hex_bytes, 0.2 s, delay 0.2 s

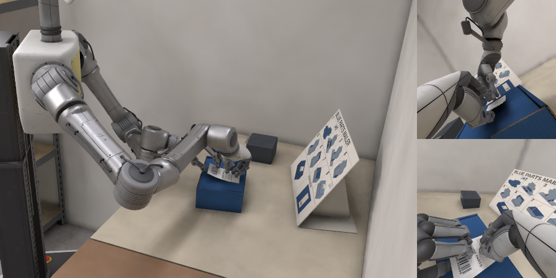R 118 806 1474, -20 93 32, 84 0 54, 3, tips 17 41 134, 25 60 135, 7 60 135, -11 60 132. L 56 804 1486, 65 76 -7, -76 65 4, 21, tips 15 -32 135, 25 -69 135, 6 -69 136, -11 -70 132. Base. Camera 1696, 2 43 90, 100 -5 0

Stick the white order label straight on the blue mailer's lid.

7EB7FC845800800800F97800800800800800800800800800800800800800800800800800800CBC800800800800800800800800800800800800800800800
